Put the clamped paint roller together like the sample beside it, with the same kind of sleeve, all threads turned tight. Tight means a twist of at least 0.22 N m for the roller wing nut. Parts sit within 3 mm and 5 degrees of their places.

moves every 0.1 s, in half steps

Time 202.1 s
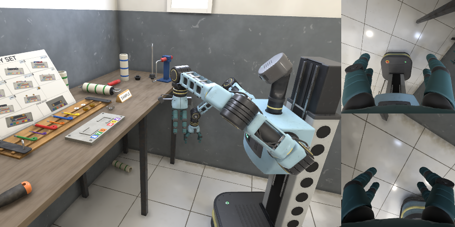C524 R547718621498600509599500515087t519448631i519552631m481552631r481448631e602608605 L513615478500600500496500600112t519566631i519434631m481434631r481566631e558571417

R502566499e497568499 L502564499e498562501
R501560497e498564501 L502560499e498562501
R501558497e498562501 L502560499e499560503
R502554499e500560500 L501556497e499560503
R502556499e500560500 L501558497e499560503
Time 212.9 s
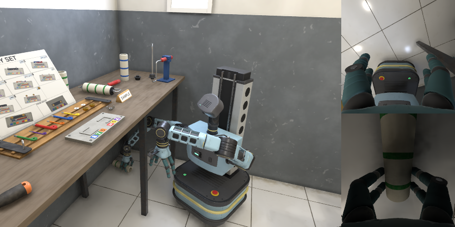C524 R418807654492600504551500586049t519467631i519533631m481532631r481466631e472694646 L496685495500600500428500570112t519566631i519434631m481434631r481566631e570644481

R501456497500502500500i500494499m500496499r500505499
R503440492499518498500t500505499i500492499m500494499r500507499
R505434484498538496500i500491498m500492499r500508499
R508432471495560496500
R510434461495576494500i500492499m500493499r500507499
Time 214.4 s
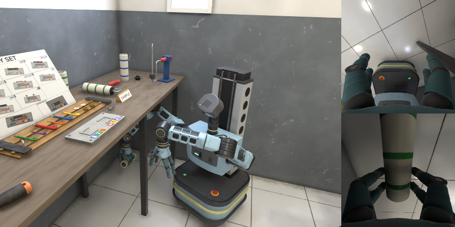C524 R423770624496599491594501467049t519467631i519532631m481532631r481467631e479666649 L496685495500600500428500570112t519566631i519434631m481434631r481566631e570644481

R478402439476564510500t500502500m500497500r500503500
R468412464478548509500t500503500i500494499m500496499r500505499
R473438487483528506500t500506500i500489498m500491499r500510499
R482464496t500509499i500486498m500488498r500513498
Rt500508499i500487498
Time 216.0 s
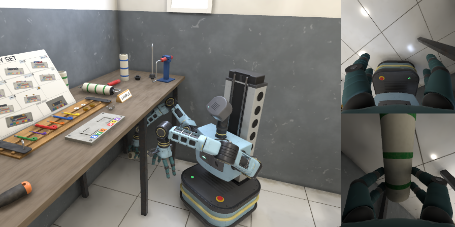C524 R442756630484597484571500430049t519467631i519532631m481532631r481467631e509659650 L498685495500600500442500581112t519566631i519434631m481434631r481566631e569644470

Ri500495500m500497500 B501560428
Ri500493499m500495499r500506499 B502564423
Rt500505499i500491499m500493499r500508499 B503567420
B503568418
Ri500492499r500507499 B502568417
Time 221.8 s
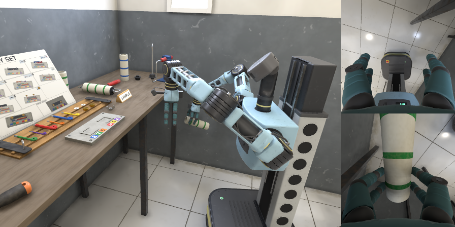C524 R544682634477597497513500401049t519467631i519532631m481532631r481467631e613585606 L505610494500600500504500600112t519566631i519434631m481434631r481566631e544570430

R502444499e497446504 L501446497e498444501
R502450499e496448505 L501452497e497444499
R502460499e496458505 L502462499e497454499
R502470499e497470504 L502472499e498468501
hold
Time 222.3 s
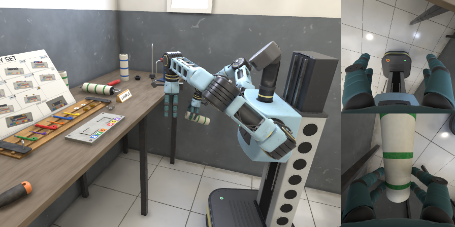C524 R544673634477597497513500401049t519467631i519532631m481532631r481467631e613576607 L505602494500600500504500600112t519566631i519434631m481434631r481566631e544561430

hold
hold
hold
hold
R502494499 L503494496
R502488499e498492501 L503488496e501490502
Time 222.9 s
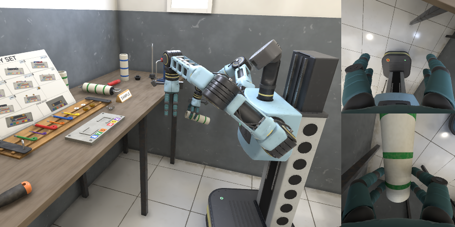C524 R544672634477597497513500401049t519467631i519532631m481532631r481467631e613575607 L505601494500600500504500600112t519566631i519434631m481434631r481566631e544560430

R501478497e498482501 L501480497e499482503
R501468497e498472501 L502470499e499470503
R501458497e498462501 L502460499e499462503
R500448500e498454501 L502450499e499452503
R502440499e498446501 L503440496e500444504
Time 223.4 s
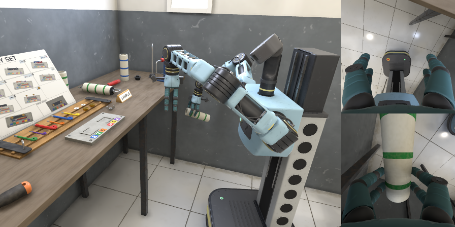C524 R544665634477597497513500401049t519467631i519532631m481532631r481467631e613569607 L505594494500600500504500600112t519566631i519434631m481434631r481566631e544554430

R502430499e502440499 L503432496e501440506
R502428499e501438497 L503428496e501440506
R502430499e502440499 L502432499e501442506
R502436499e498442501 L502438499e500442504
R501436497e498442501 L502438499e500442504
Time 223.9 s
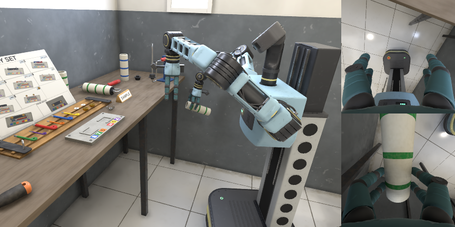C524 R544653634477597497513500401049t519467631i519532631m481532631r481467631e613558606 L505581494500600500504500600112t519566631i519434631m481434631r481566631e544543430

R501440497e498444501 L501442497e499442503
R501438497e498444501 L503440496e499442503
R502442499e498444501 L503442496e499444503
R502442499e498446501 L502444499e499444503
R502440499e498444501 L502442499e499444503
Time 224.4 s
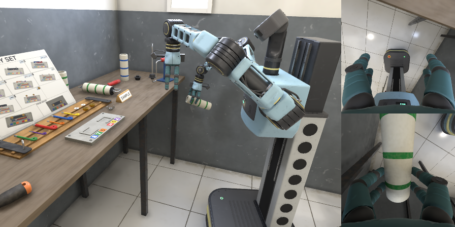C524 R544642634477597497513500401049t519467631i519532631m481532631r481467631e613546606 L505570494500600500504500600112t519566631i519434631m481434631r481566631e545532430

R502440499e498444501 L502442499e499442503
R501436497e498442501 L503438496e499442503
R501438497e498444501 L503440496e499442503
R501440497e498444501 L503440496e499442503
R502438499e498444501 L502438499e500442504
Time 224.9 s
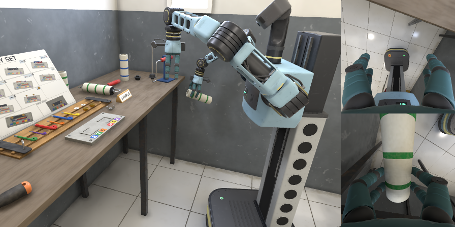C524 R544632634477597497513500401049t519467631i519532631m481532631r481467631e613535606 L505560494500600500504500600112t519566631i519434631m481434631r481566631e545520430

R502438499e498444501 L502440499e500442504
R502440499e498444501 L502442499e499444503
R502442499e498444501 L503444496e499444503
R501444497e498446501 L503444496e498444501
R501440497e498444501 L503442496e499444503
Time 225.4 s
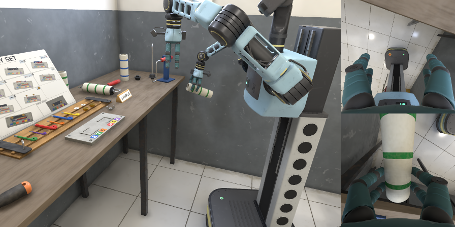C524 R544620634477597497513500401049t519467631i519532631m481532631r481467631e613524606 L505548494500600500504500600112t519566631i519434631m481434631r481566631e545509430

R501438497e500444500 L503440496e500444504
R502440499e500446500 L503442496e500446504
R502444499e498448501 L504444498e500446504
R502444499e499448503 L502444499e499446503
R501440497e499444503 L502442499e497444504
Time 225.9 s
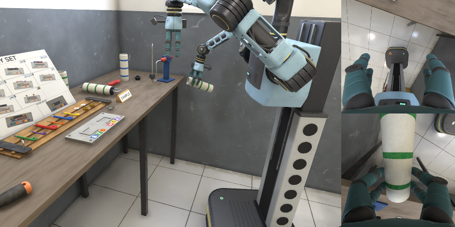C524 R544609634477597497513500401049t519467631i519532631m481532631r481467631e613513606 L505537494500600500504500600112t519566631i519434631m481434631r481566631e545499430

R503438496e499442503 L501440497e499442503
R503438496e498442501 L503440496e499442503
R504438498e498444501 L503440496e499442503
R502440499e498444501 L503442496e499442503
R502440499e498444501 L504442498e499442503
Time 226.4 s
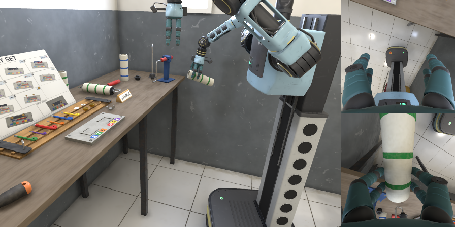C524 R544597634477597497513500401049t519467631i519532631m481532631r481467631e613502606 L505526494500600500504500600112t519566631i519434631m481434631r481566631e544487430

R502442499e496446502 L504444498e499442503
R502448499e497448504 L503448496e498444501
R501456497e496454505 L503456496e497450499
R503466496e496466505 L503468496e496462502
Re496478502 L501480497e497476504
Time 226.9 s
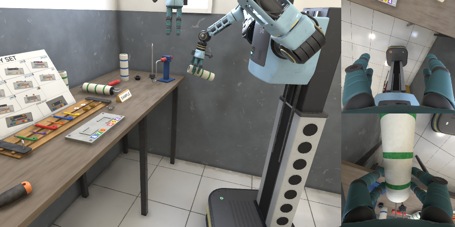C524 R544589634477597497513500401049t519467631i519532631m481532631r481467631e613492607 L505518494500600500504500600112t519566631i519434631m481434631r481566631e544477430

R504486498 L501488497
hold
R502494499
hold
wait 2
R482478496499502507500
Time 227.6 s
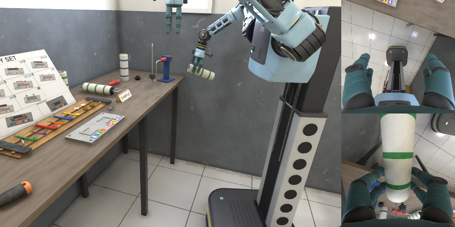C524 R544588634477597497513500401049t519467631i519532631m481532631r481467631e613491607 L505517494500600500504500600112t519566631i519434631m481434631r481566631e544475430

R460456491498504514500
R436428488498508526500
R418408485497508533500
R410394483497510538500
R407386480496508540500
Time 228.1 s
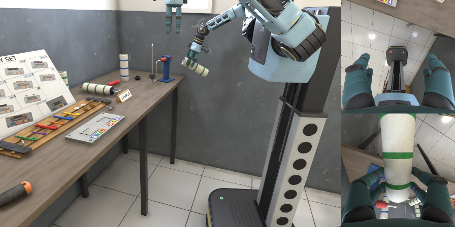C524 R532576633463593497509500400049t519467631i519532631m481532631r481467631e614489606 L505517494500600500504500600112t519566631i519434631m481434631r481566631e544475430

R406384478497508542500
R408380477498508544500
R411380476499508546500
R413378475497508547500
R417376473498506548500
